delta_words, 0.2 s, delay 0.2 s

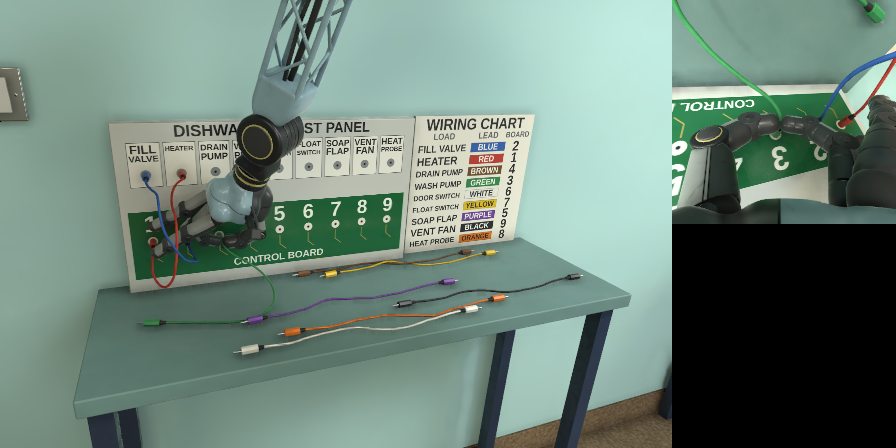R -217 349 833, -43 83 35, -85 -24 -47, 0, tips 0 -16 158, 30 113 166, 0 5 158, -30 115 165. Camera 450, 1 34 94, 100 -3 0

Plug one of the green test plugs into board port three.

R right 1 down 1 tipnear 1 open 6t500496499i500509493m500509501r500508493
